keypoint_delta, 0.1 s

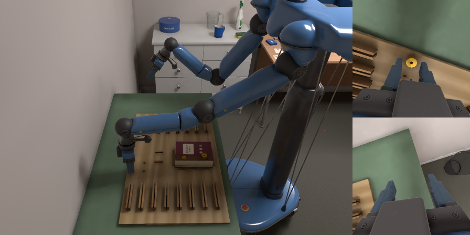R -148 808 1437, -54 84 6, 12 0 99, 70. L -199 922 826, 1 100 0, -18 0 98, 38. Base. Camera 973, 0 62 79, 100 0 0

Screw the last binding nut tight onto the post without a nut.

R500500500 L502516500497501501497501501 B500500500
